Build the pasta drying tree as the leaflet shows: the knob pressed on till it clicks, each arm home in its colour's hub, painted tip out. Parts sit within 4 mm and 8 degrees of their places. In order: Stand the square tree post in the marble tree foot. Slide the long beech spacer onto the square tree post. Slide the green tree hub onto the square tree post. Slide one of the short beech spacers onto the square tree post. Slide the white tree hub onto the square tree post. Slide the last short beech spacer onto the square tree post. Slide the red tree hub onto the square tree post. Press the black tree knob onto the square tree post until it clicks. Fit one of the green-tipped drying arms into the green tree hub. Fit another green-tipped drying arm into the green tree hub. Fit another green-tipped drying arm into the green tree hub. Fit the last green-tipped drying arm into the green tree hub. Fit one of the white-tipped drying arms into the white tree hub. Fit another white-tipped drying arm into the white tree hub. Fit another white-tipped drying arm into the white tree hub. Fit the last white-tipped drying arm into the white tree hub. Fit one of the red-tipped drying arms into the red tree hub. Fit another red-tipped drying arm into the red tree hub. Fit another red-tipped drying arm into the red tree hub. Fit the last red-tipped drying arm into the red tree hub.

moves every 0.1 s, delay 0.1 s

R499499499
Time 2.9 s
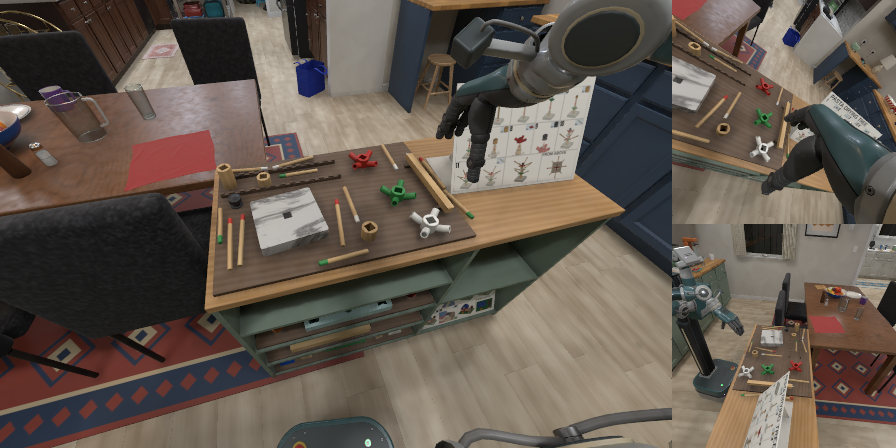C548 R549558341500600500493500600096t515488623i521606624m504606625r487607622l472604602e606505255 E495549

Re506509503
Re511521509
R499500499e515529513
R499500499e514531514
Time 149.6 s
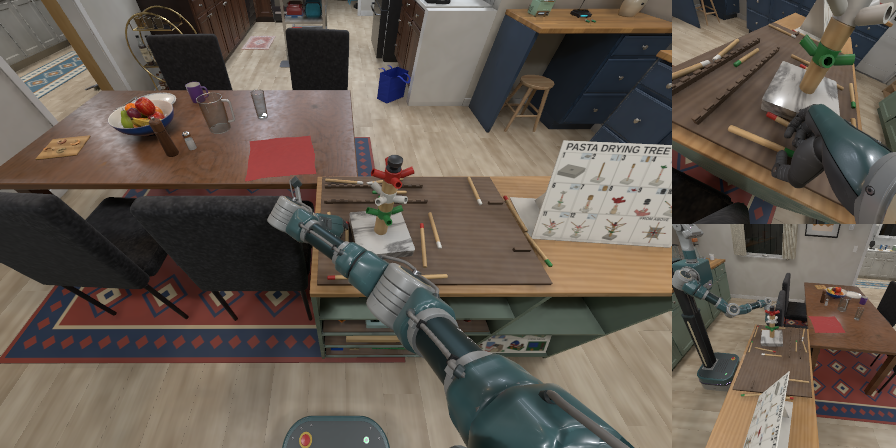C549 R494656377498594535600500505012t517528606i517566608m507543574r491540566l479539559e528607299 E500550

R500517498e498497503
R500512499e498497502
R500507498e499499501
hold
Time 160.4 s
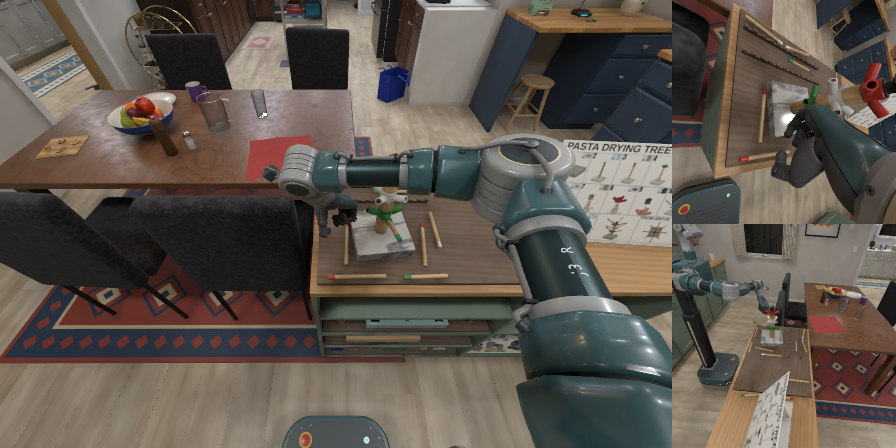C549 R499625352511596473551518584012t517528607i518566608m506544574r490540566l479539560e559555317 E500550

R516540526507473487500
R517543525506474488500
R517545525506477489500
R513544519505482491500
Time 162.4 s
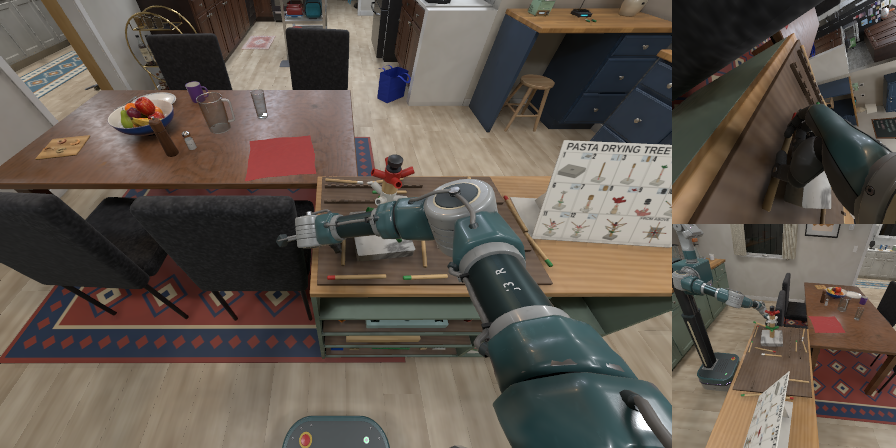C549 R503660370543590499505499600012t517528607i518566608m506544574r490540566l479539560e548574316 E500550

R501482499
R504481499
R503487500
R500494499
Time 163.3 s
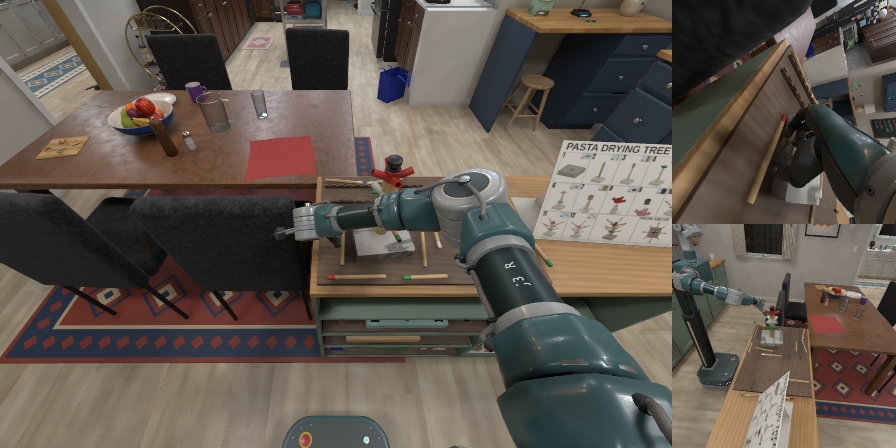C549 R503653370543590499505499600012t517528607i518566608m506544574r490540566l479539560e550569317 E500550

R512503499
hold
hold
R498500499
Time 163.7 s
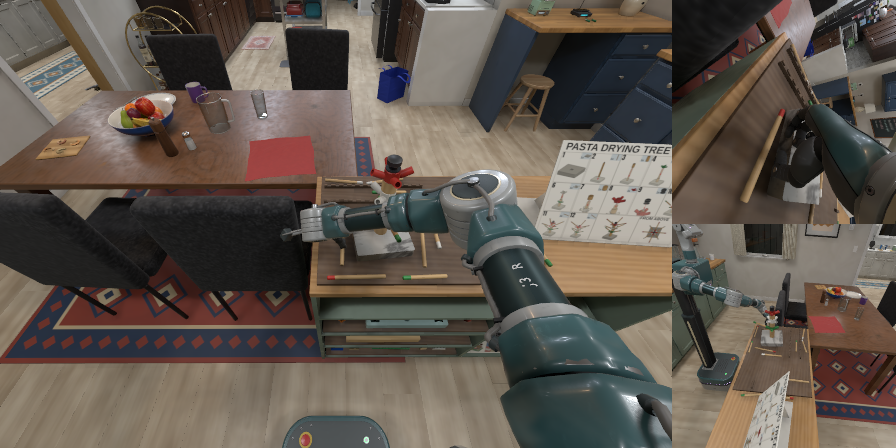C549 R507654370543590499505499600012t517528607i518566608m506544574r490540566l479539560e553570317 E500550

hold
R500504499
R501510499
R501515499500500499500
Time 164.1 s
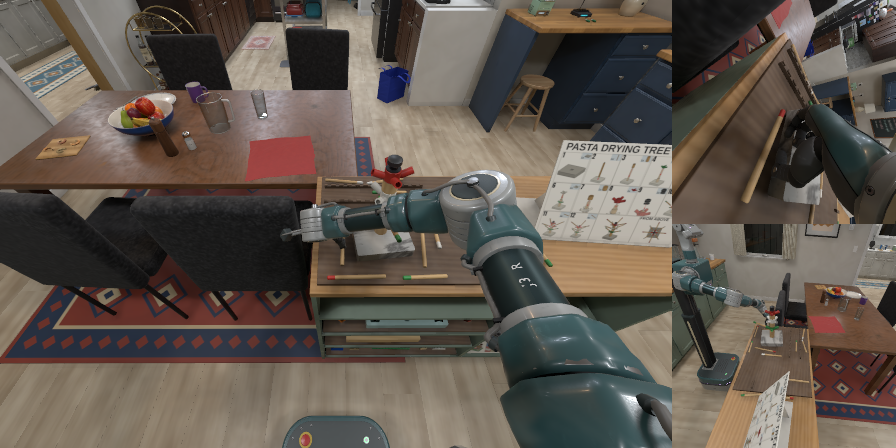C549 R507655370543590499505499600012t517528607i518566608m506544574r490540566l479539560e553570317 E500550

R500515499
R494510500
R486504499e485504501
R479504498e480504501
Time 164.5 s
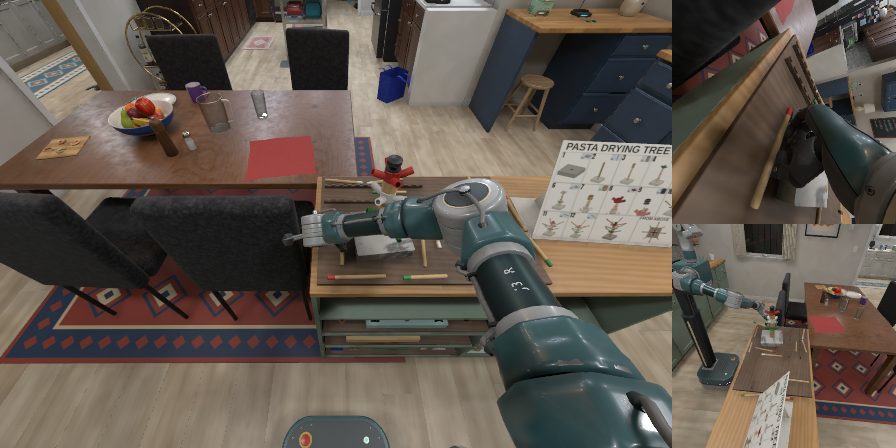C549 R507660370544590499505499600012t517528606i518565607m506544574r490540566l479539560e551573316 E500550

R477503498e478504501
R481497499
R489489499
R497483499
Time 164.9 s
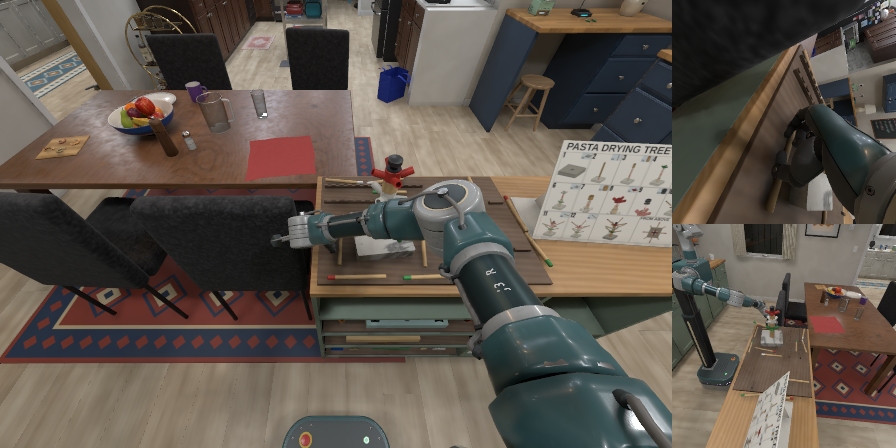C549 R499660370544590499505499600012t517528607i518566608m506544574r490540566l479539560e544574316 E500550

R503481499
R504483499
hold
hold
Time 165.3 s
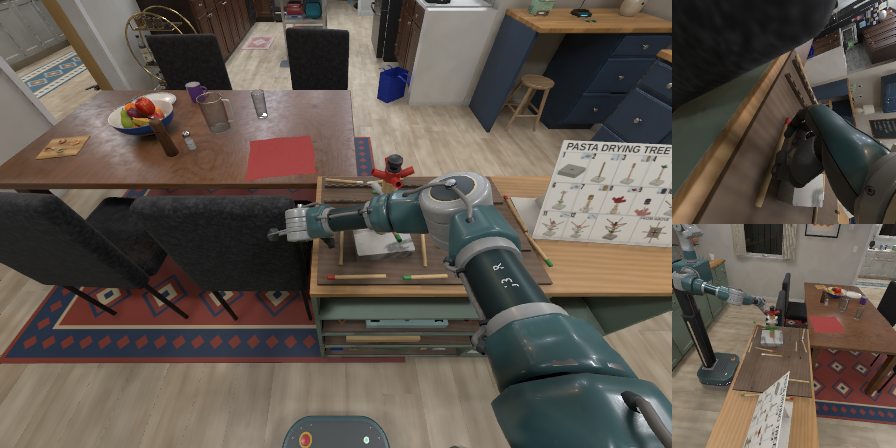C549 R499654370544590499505499600012t517528607i518566608m506544574r490540566l479539560e546570317 E500550

hold
hold
R510503499
R520506499
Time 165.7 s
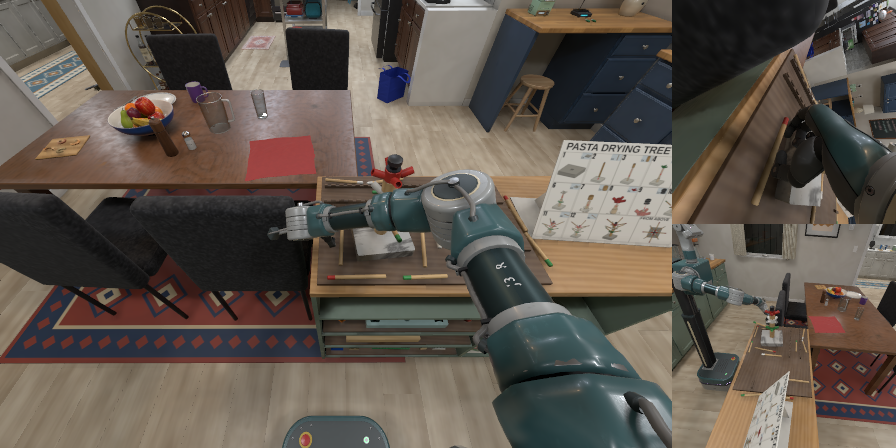C549 R499653370544590499505499600012t517528607i518566608m506544574r490540566l479539560e546570317 E500550

R528508499
R525508498e517499498
R516510499
R505512499501500500500
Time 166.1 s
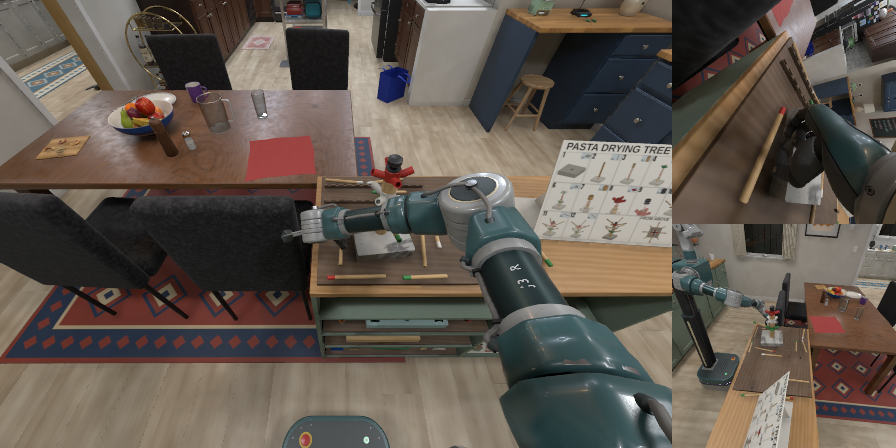C549 R509656370544590499505499600012t517528607i518566608m506544574r490540566l479539560e553570316 E500550

R500513499
R498510499
R496505500
R492502499
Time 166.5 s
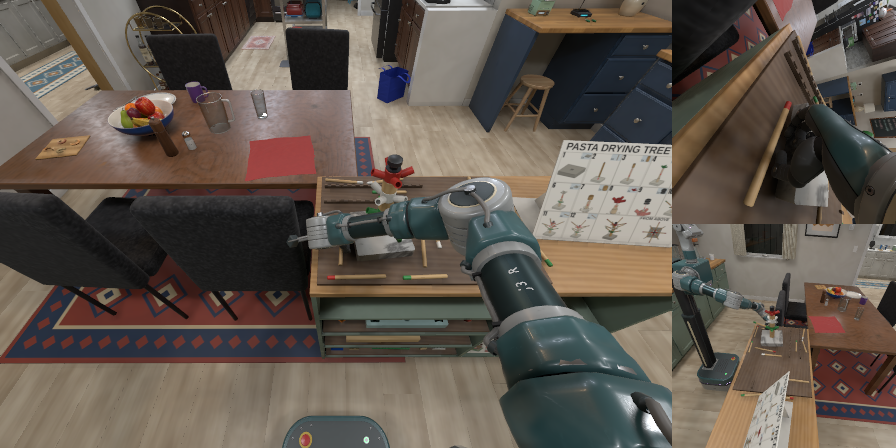C549 R510661370544590499505498600012t517528607i518566608m506544574r490540566l479539560e553573316 E500550

R490500499
R490499499
R491499500
R491499500
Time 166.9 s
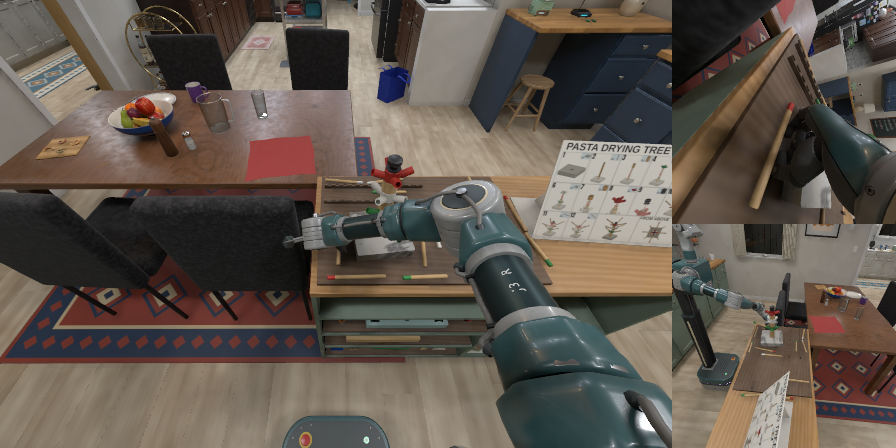C549 R507662370544590499505498600012t517528607i518566608m506544574r490540566l479539560e550574316 E500550

R490500499
R491499499
R495496499
R499490500
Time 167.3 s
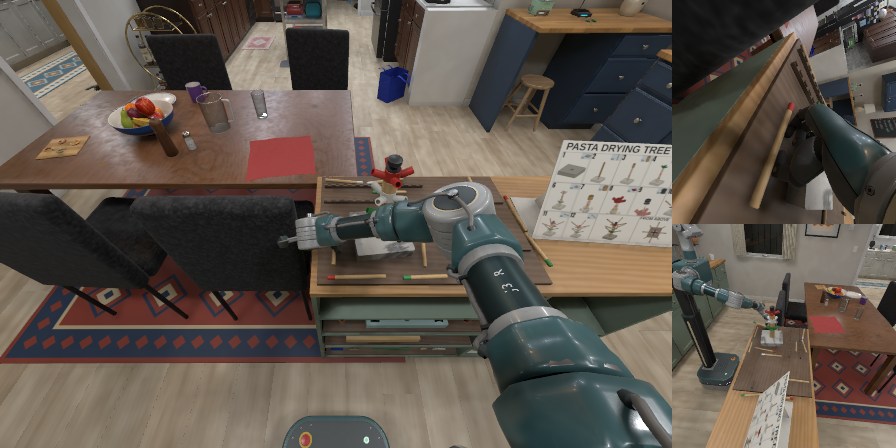C549 R504662370544590499505498600012t517528607i518566608m506544574r490540566l479539560e548575316 E500550

R501481499e504487503
R502476499
R501482499
R500492499
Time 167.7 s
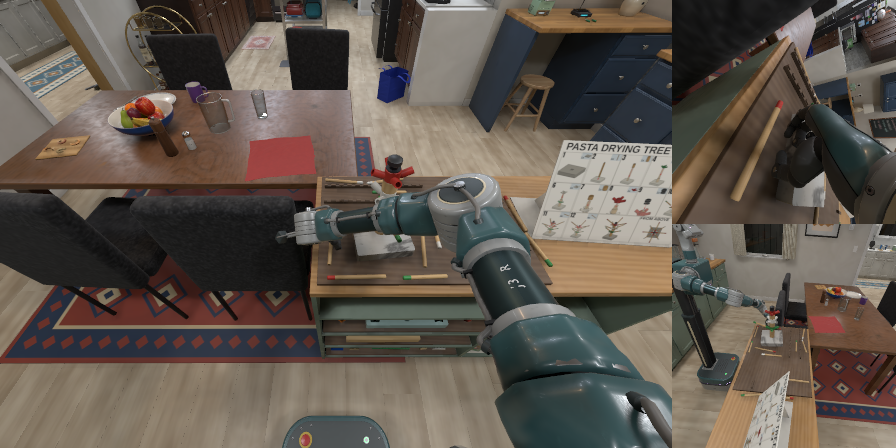C549 R504655370544590500505498600012t517528607i518566608m506544574r490540566l479539560e549571317 E500550

hold
hold
hold
hold
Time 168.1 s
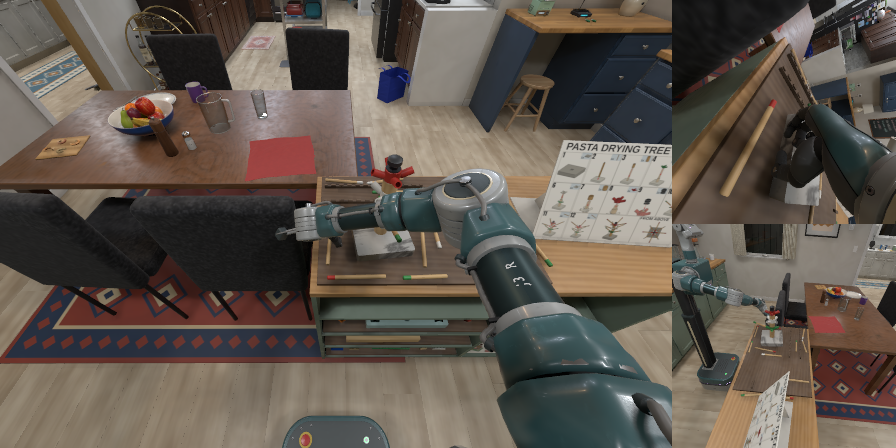C549 R504653370544590499505498600012t517528607i518566608m506544574r490540566l479539560e550569317 E500550

R489485497
R478468495
R467451494e484475505
R463445492e479472505
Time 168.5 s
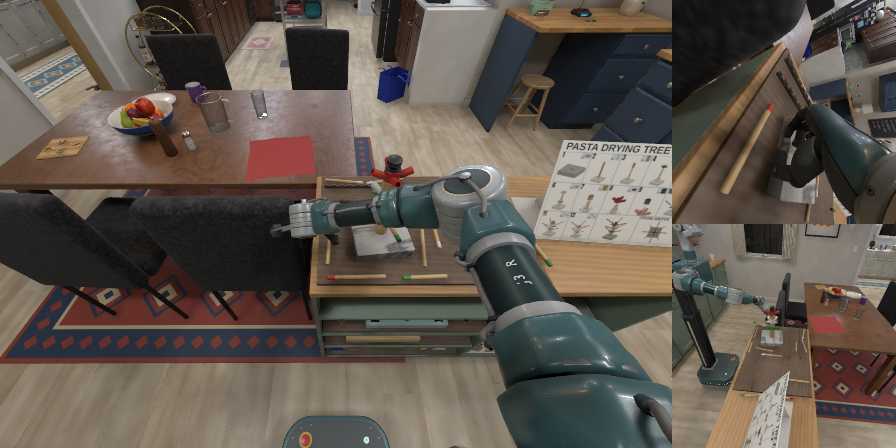C549 R500648369544590499505498600012t517528607i518566608m506544574r490540566l479539560e548567317 E500550

R462443493e479472503
R466450493e478478502
R479469495e487485502
R491488497
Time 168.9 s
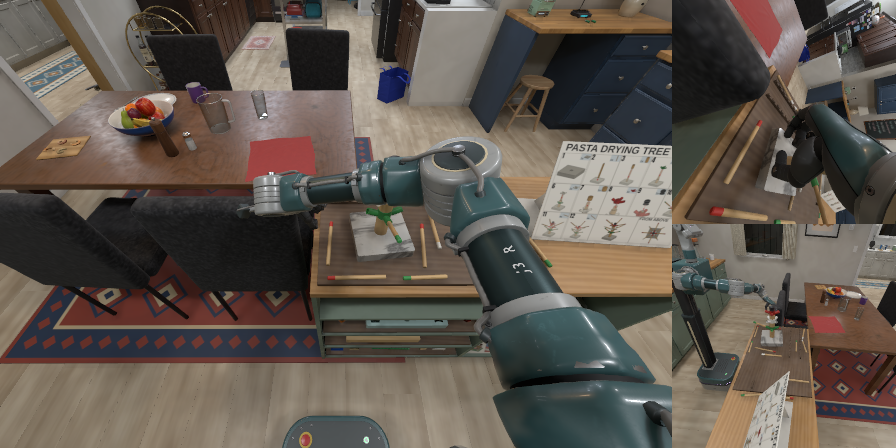C549 R487627367544590500505498600012t517528607i518566608m506544574r490540566l479539560e541557319 E500550

hold
hold
hold
hold
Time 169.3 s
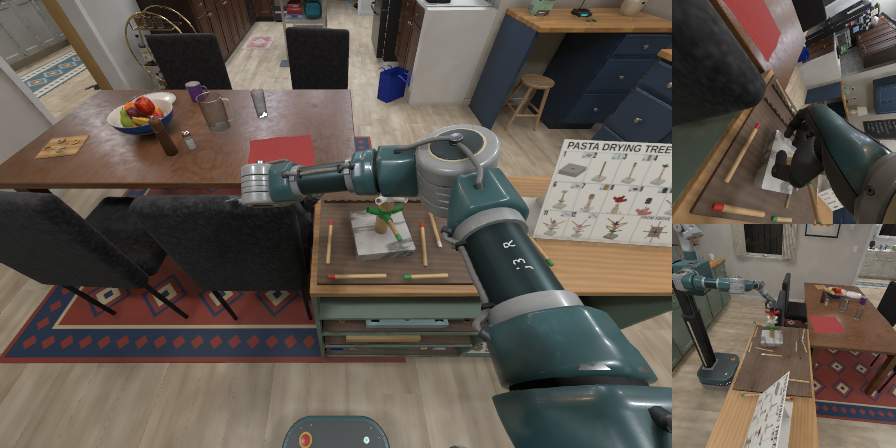C549 R484623366544590499505498600012t517528607i518566608m506544574r490540566l479539560e539554319 E500550

R500500499
hold
R500500499
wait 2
Rt500500501i500501502m500500501
Rt501494509i499509511m500501510
Rt502481517i500522517m499511533
Rt501468516i502530514m499541548
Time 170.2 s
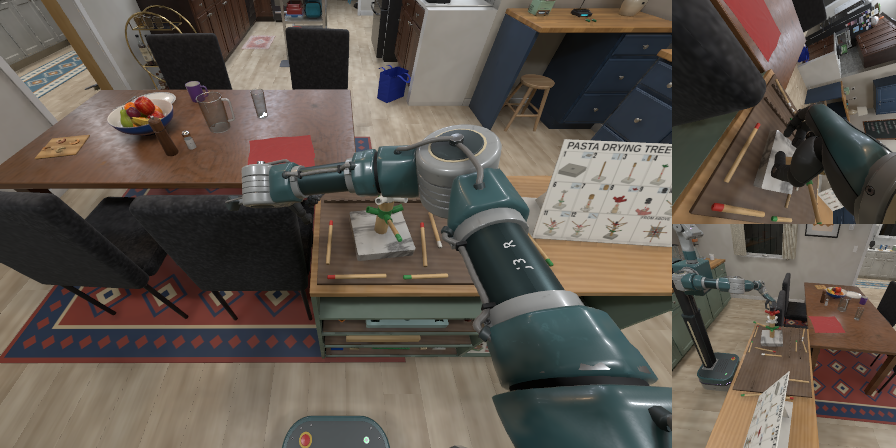C549 R485623367544590499505498600018t518525612i517572616m506544580r490540566l479539560e539554319 E500550

Rt498468508i505529505m500555540
Ri505514500m500546518
Rt497489498i505508499m502527502
Rm501513499
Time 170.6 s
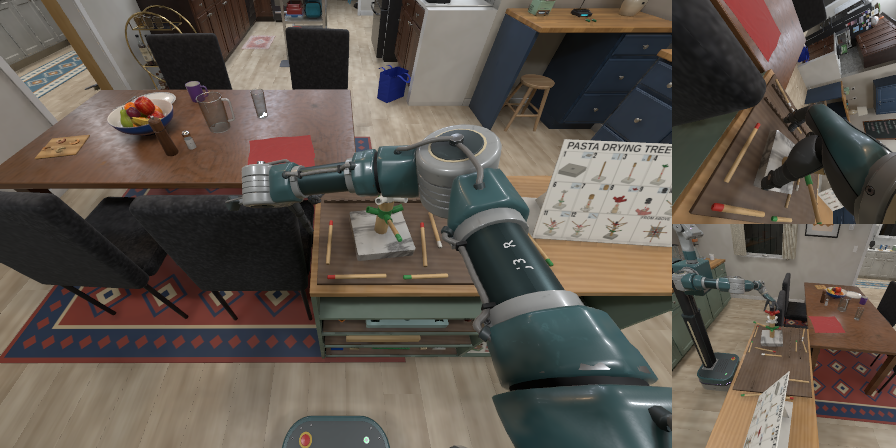C549 R485623367544590499505498600094t517491624i522603625m505597626r490540566l479539560e539554319 E500550

hold
B503499500
B510494500
B520487500
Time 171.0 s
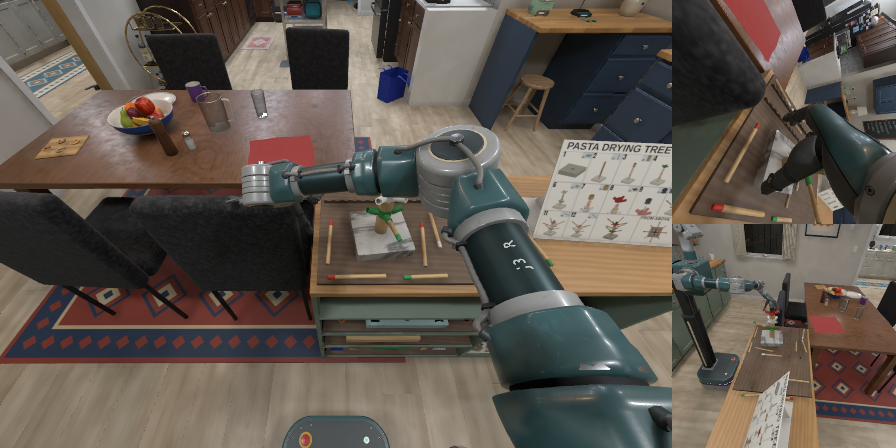C549 R485623367544590499505498600096t515488623i524605625m506606625r490540566l479539560e539554319 E500550

B531480500
B540475499
B546472499
B549470499
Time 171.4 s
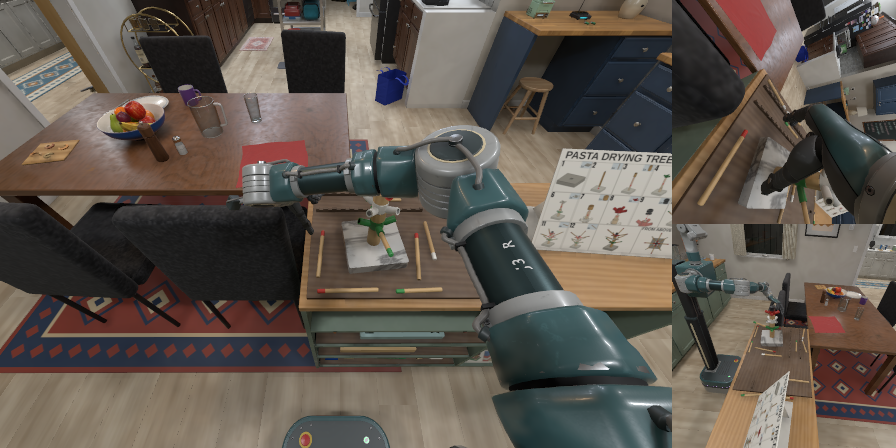C549 R485623367544590499505498600096t515487623i524605625m506606625r490540566l479539560e538554318 E500550

B549471500
B546472500
B540476500
R499499497500500500500 B532480500
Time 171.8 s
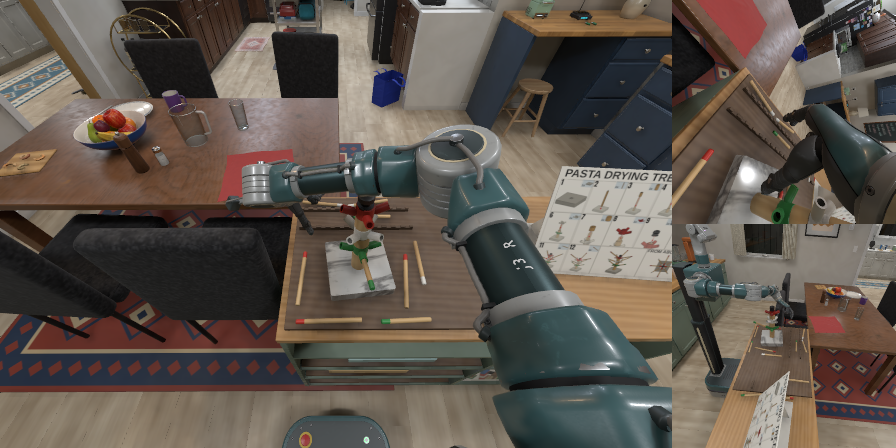C549 R484623366544590499505498600096t515487623i524605625m506606625r490540566l479539560e538554317 E500550

B522486500
B511493500
hold
hold
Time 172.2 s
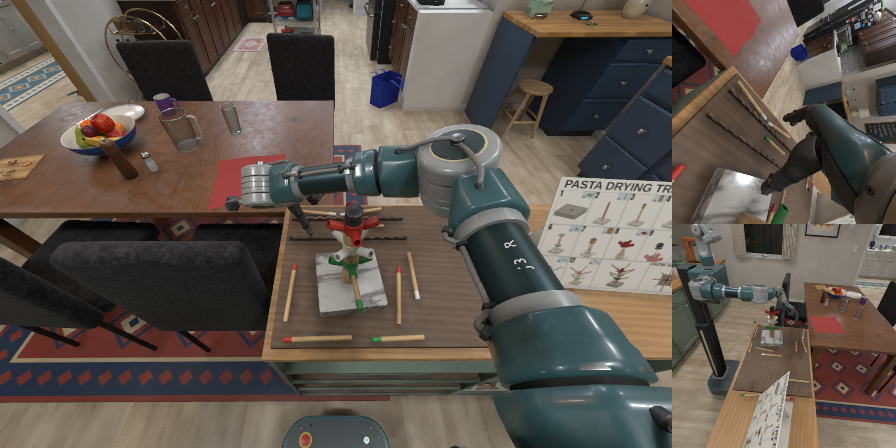C549 R484623365543590499505499600096t515487623i524605625m506606625r490540566l479539560e539554318 E500550

hold
hold
hold
hold
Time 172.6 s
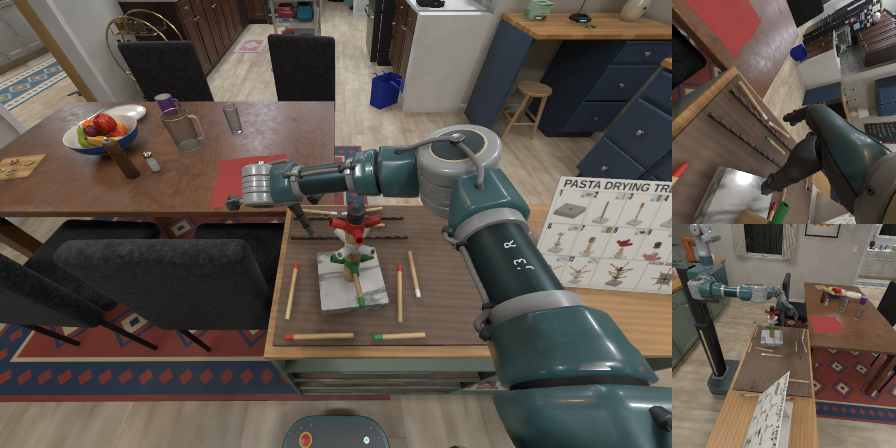C549 R485623367544590499505498600096t515487623i524605625m506606625r490540566l479539560e540554319 E500550

hold
hold
hold
hold
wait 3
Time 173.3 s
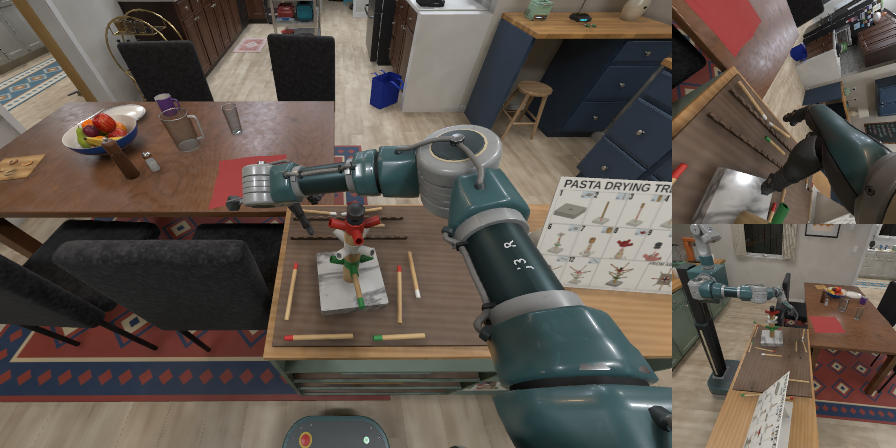C549 R485623366544590499505499600096t515487623i524605625m506606625r490540566l479539560e540554319 E500550

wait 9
R504500508497488501500t500507502i500497501m500497500
R509500517493475502500t500513501i500491500m500491500
R514500521491468502500t500516501i500488500m500488500
R513500519491467502500t500512500i500490499m500488500e535497497
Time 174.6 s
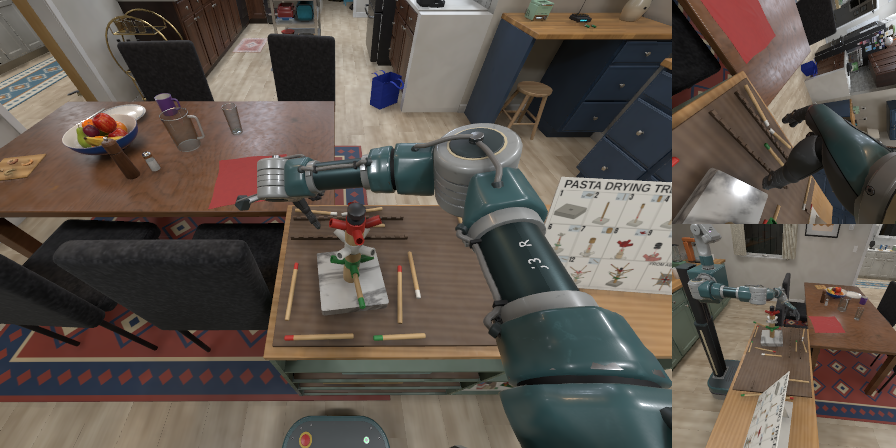C549 R487623371542591502484505599087t515497625i524598626m506601625r490540566l479539560e545553319 E500550

R511501516491468503500t499511500i500490500m500488500e532498496
R511501515491468503500t499511500i500488500m500488500e528501496
R511504514491468503500t500506500i500494500m500488500e523505496
R512505514491467502500t500504500i500495500m500495500
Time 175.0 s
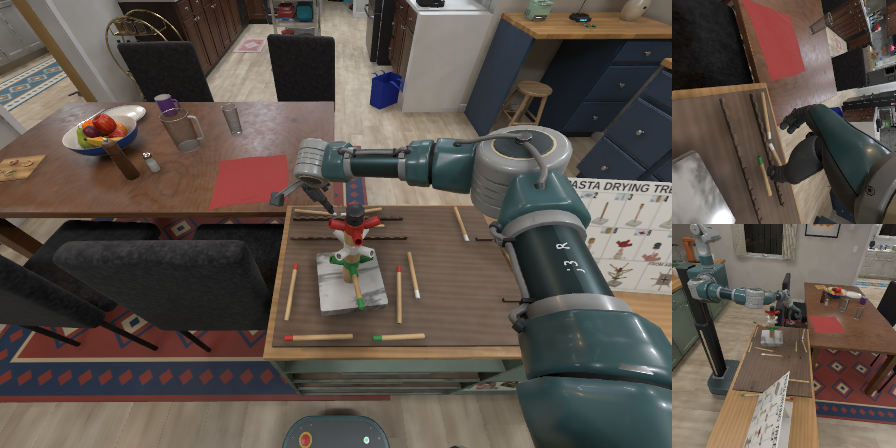C549 R492625378538592507443517580059t515511625i524584625m506585625r490540566l479539560e558553317 E500550

R512506513491468502500t500498500i500499500m500499500
R512508513491468502500t500509499i500494500m500497499r500500499l500500499
R512512512491467502500t500501500i500498500m500498500r499500500l500500499
R513515511491467502500t501508500i500496500m500495500
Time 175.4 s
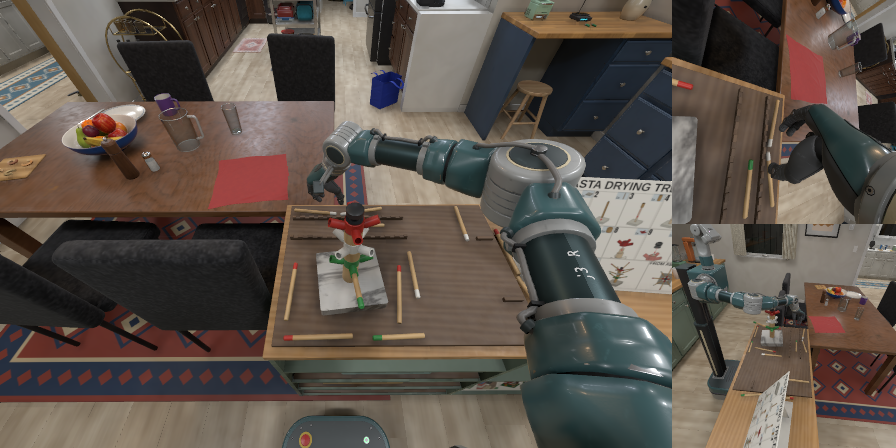C549 R496627384531595509414524545050t515515624i524579625m506580625r490540566l479539559e563557316 E500550

R515520509491470501500t500498500i500501500m500500501r500500501l500500501
R517526507492474501500
R522535504495483500500i500501500
R526540500498491500500
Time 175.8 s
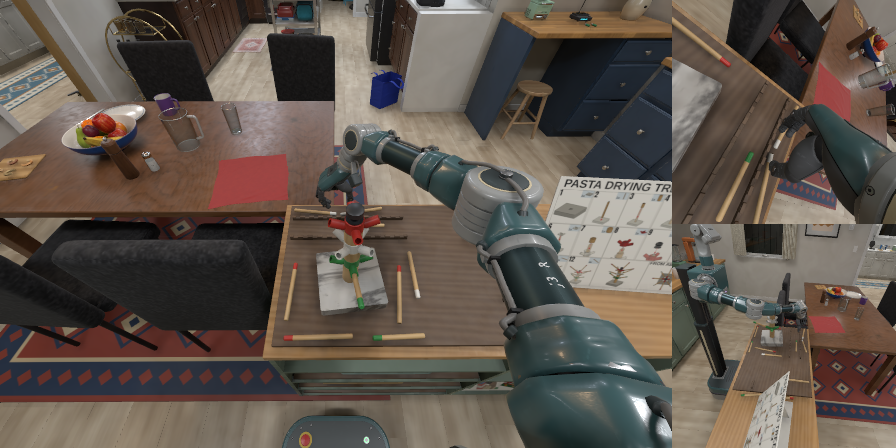C549 R502636387525597508403524506049t515515624i524579625m506579626r490540566l479539560e557567316 E500550

R526536494
R522527490e513512494
R512514491
hold
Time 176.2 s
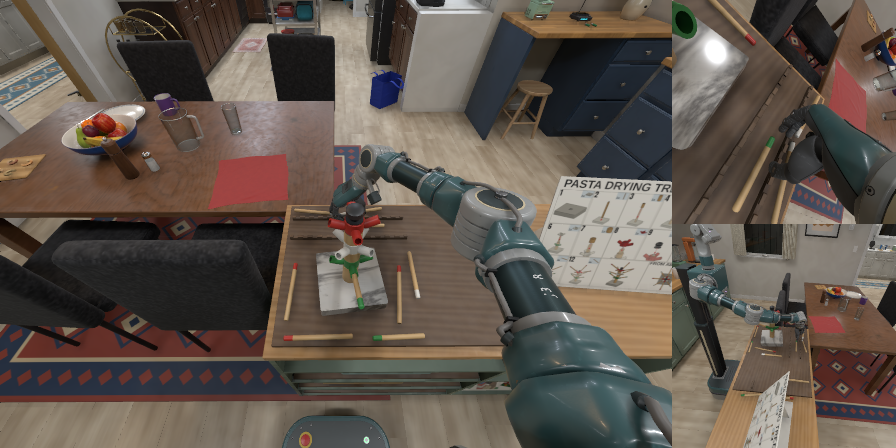C549 R512650385524597508403524501050t515514624i524579625m506579626r490540566l479539560e558575314 E500550

R498500498
hold
hold
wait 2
R499498498
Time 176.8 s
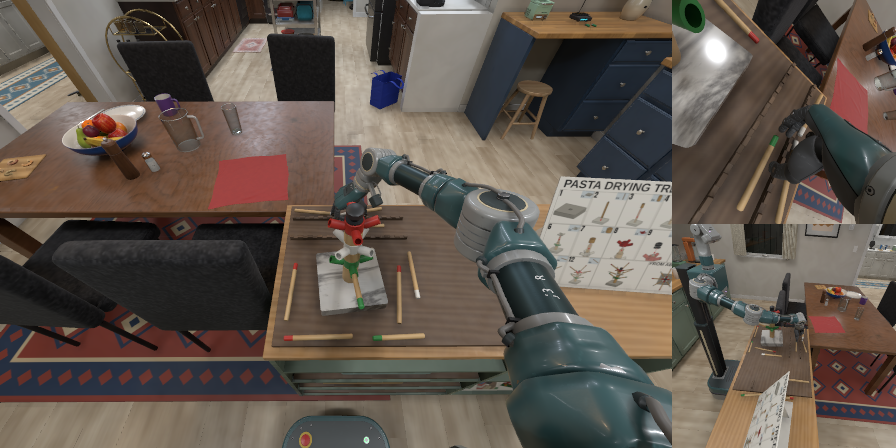C549 R512651385525597508403524502050t515514624i524579625m506579626r490540566l479539560e559576314 E500550

hold
R499498498
hold
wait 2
R499507498
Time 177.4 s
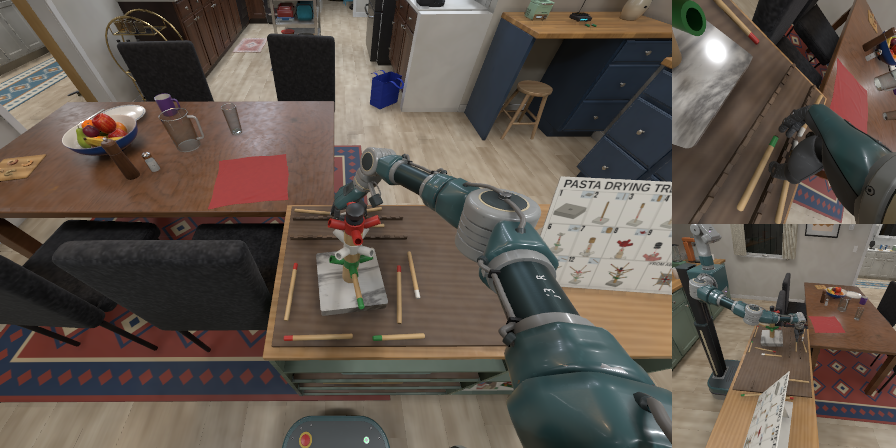C549 R512650385525597508403525502050t515514624i524579625m506579626r490540566l479539560e560575314 E500550

R499514498500500499500
R499516498
R499510499
R502504499
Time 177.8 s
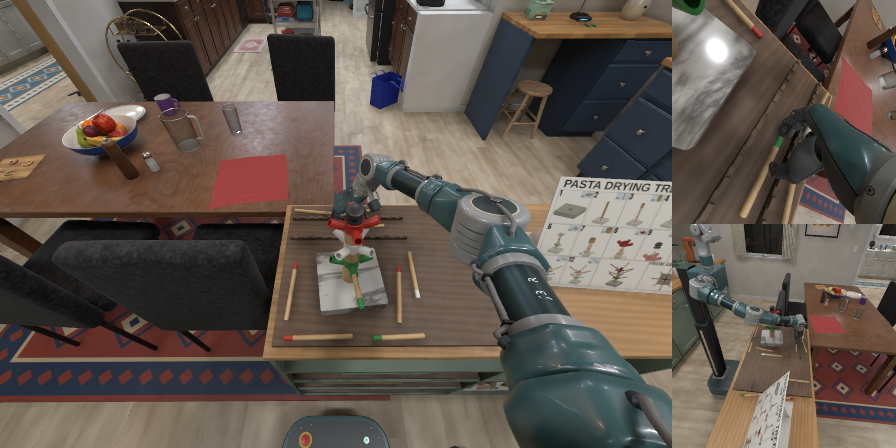C549 R512655385525596508403525501050t515514624i524579625m506579626r490540566l479539560e558578313 E500550

R504501498
R506500498
R506500498
R510499499
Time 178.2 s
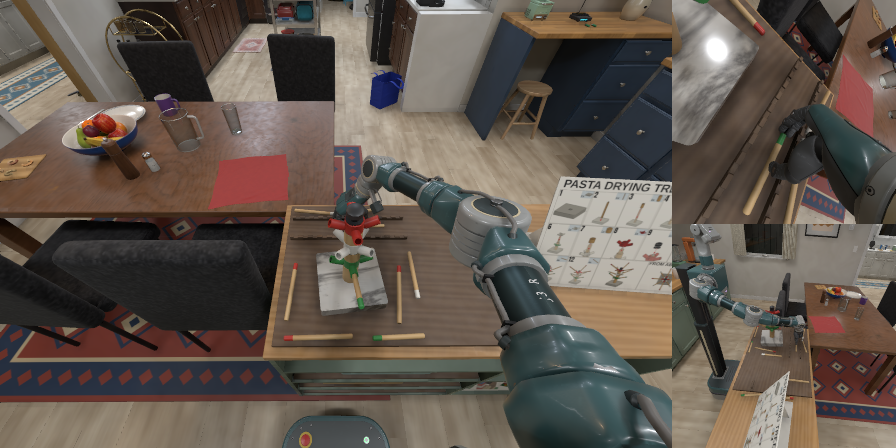C549 R514656385525596508403525502050t515514624i524579625m506579626r490540566l479539560e558579313 E500550

R514499499
R517499499
R517500498
R517499498
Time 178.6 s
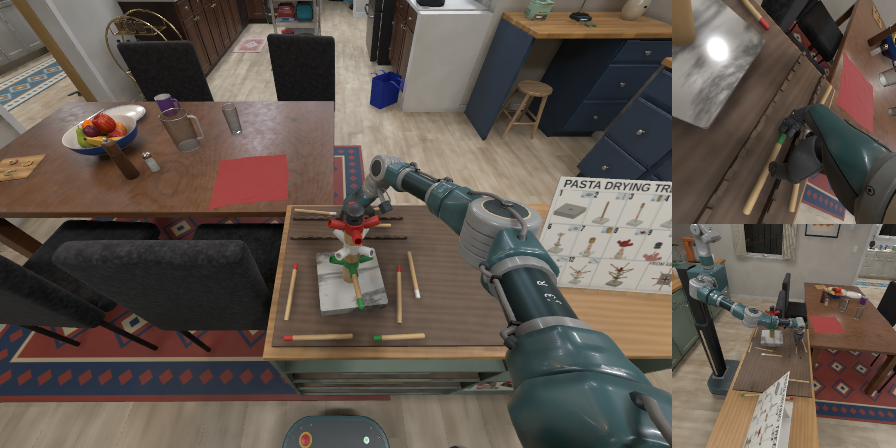C549 R520656385525596508403525502050t515514624i524579625m506580626r490540566l479539560e561579312 E500550

R517499498
R517499499
R516499499
R517499499e506496499
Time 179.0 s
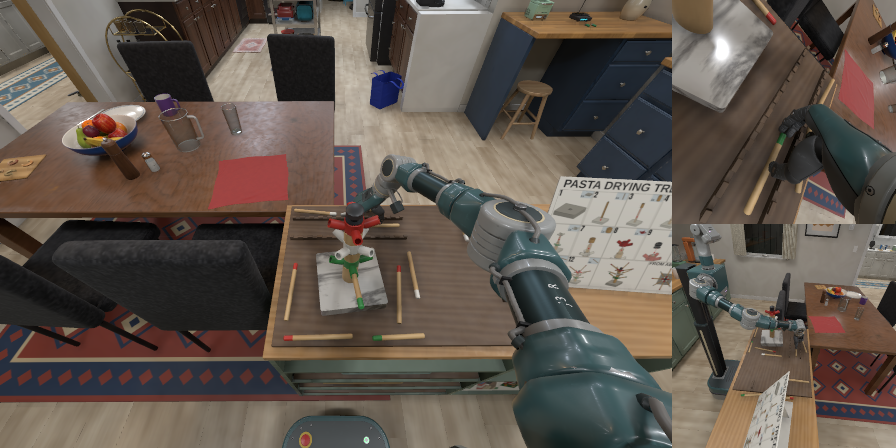C549 R527656385525596508403525501050t515514624i524579625m506580626r490540566l479539560e565579311 E500550

R517499498e507497499
R516499498501500499500
R516500498
R516499499
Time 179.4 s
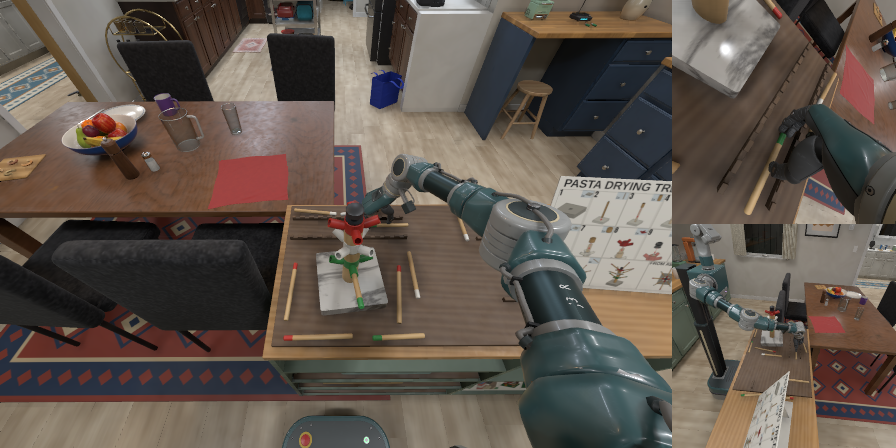C549 R534655385526596509403525502050t515514624i524579625m506580626r490540566l479539560e569577310 E500550

R517499499
R517499499
R516499498
R516499498
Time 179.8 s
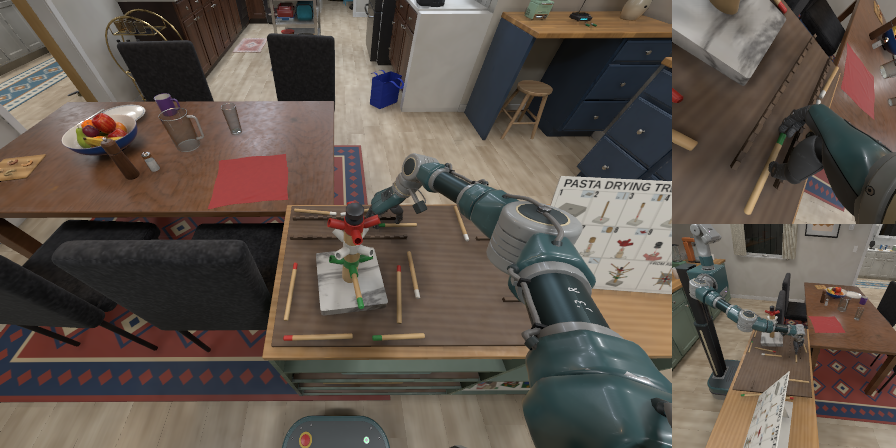C549 R541655385526596509403525502050t515514624i524579625m506580626r490540566l479539560e572578308 E500550

R517499498
R517499499
R516499499
R516499498
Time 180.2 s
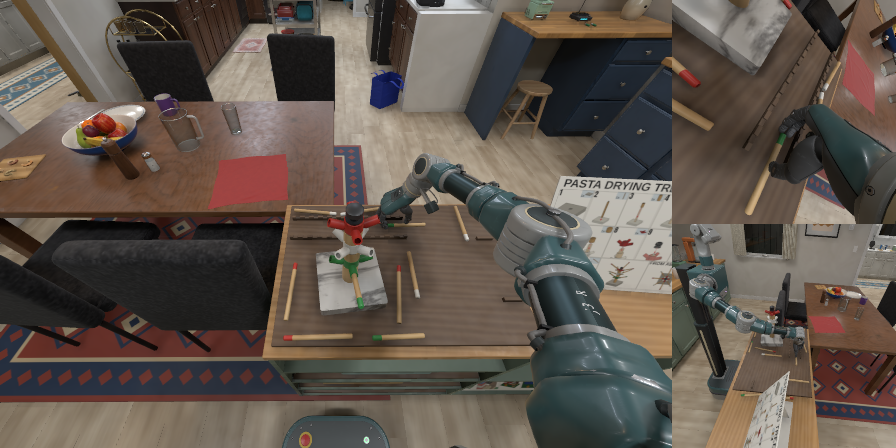C549 R548655385525596509403525502050t515514624i524579625m506580626r490540566l479539560e575578307 E500550

R516499498
R512499498
R505499499
R498498499
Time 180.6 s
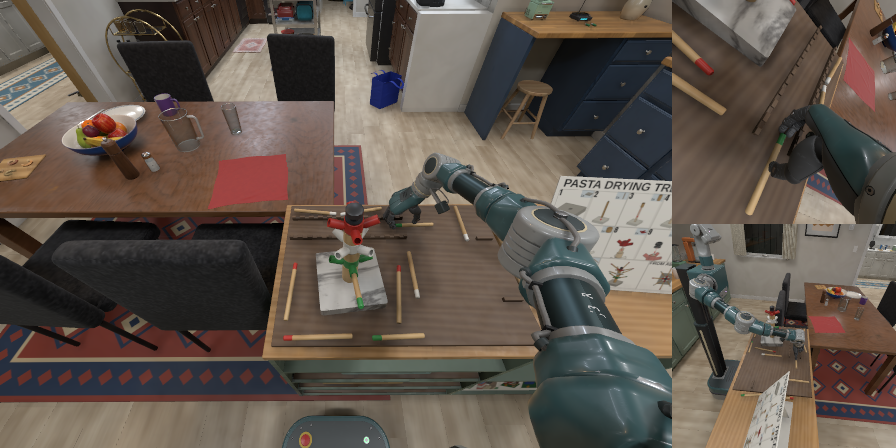C549 R553655385525596509403525502050t515514624i524579625m506580626r490540566l479539560e576578306 E500550

R495497499
R494493498
R495489498
R497484498e503491502
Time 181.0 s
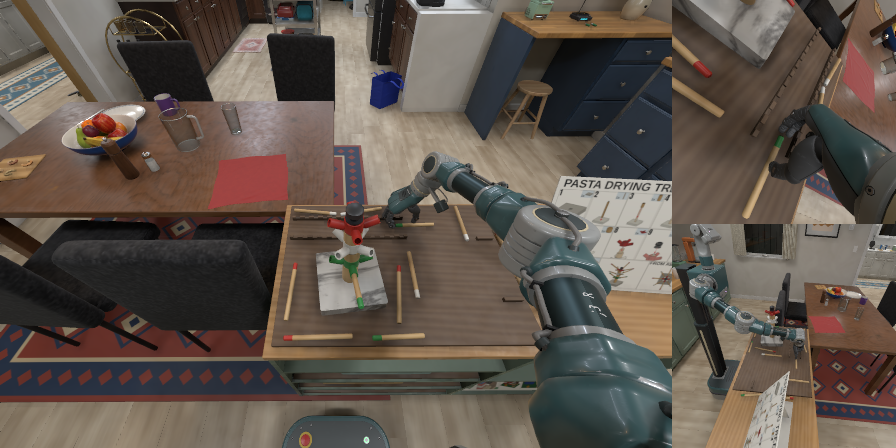C549 R552654384526596509403526502050t515514624i524579625m506580626r490540566l479539560e577578306 E500550

R499483499e503489501
R500488499
hold
R498499498
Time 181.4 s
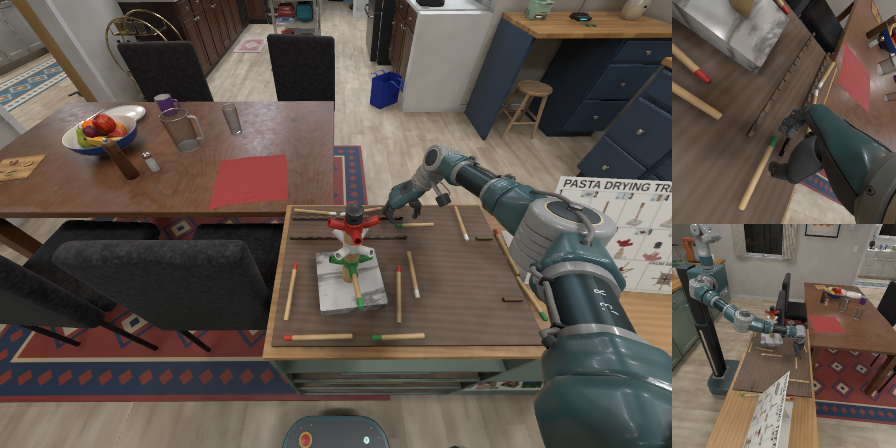C549 R552649385526596509403526502050t515514624i524579625m506580626r490540566l479539560e579574306 E500550

hold
hold
hold
R490497505501510502500t500503500i500497500m500497500
R481495511502520504500t500509500i500492500m500491500
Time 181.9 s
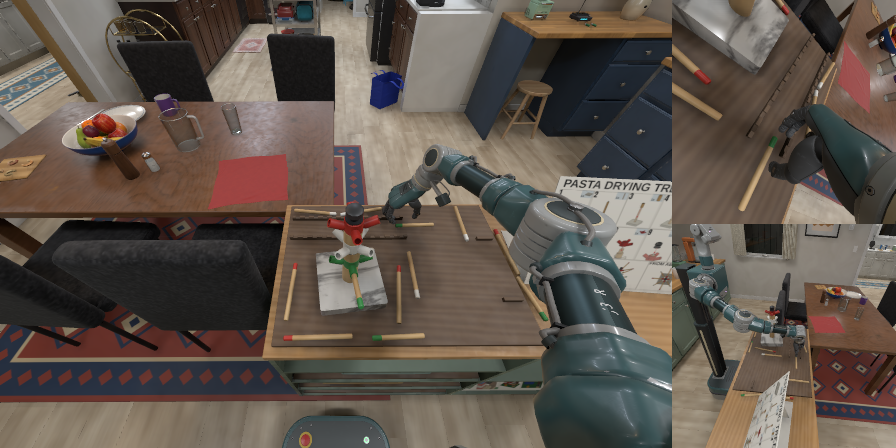C549 R552649385526596509403526502050t515514624i524579625m506580626r490540566l479539560e579574306 E500550

R475494514502528506500t500512500i500488500m500487500
R477495513502531506500t500511500i500488500m500487500
R480495512503533507500t500509500i500495500m500494499
R481495511503533507500t500502500i500496500m500496499e504494499
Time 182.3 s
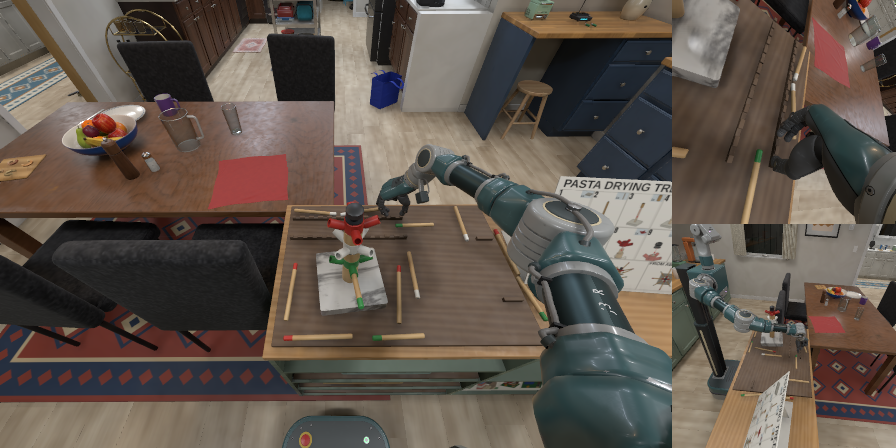C549 R544648390521598503408519535028t515525624i524568625m506567626r490540566l479539560e579574306 E500550

R481494510503533507500t500503500
R480494510503532506500t501506498i499495499m500495499r500500499l500500499
R479495510503532507500t500501500i500499500m500500501r500500499
R478496511502532507500t500507498i500496499m500497499
